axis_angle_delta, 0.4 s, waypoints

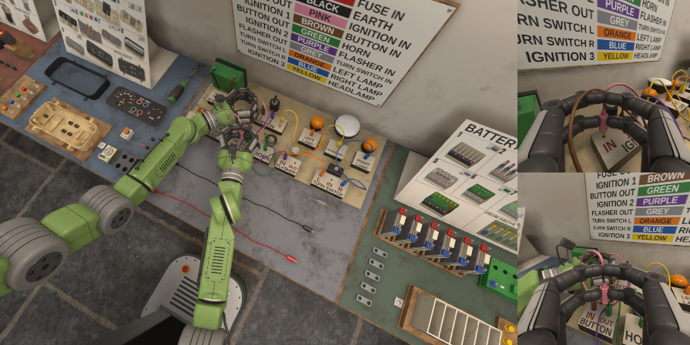R 661 7 146, 93 34 -14, 34 -94 0, 0, tips 19 -7 131, 18 5 132, -18 12 131, -18 -11 130. L 804 38 91, 85 -53 -7, -53 -85 0, 0, tips 18 7 131, 18 -5 132, -18 -11 130, -18 11 130. Base. Camera 361 -210 790, 29 16 -94, 46 -89 -1

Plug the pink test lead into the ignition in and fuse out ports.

right position: 0.0 0.0 0.0; rotation: -0.77 0.62 0.12 0.1; thumb: 0.0 1.7 -1.4; index: 0.0 -2.7 -2.2; middle: 0.0 -2.5 -1.9; ring: 0.0 2.4 -1.7
left position: 0.2 -0.1 -0.1; rotation: 0.17 -0.14 0.98 0.1; thumb: 0.0 -1.8 -1.4; index: 0.0 2.6 -2.2; middle: 0.0 2.4 -1.7; ring: 0.0 -2.4 -1.8
base: 0.0 0.0 0.0
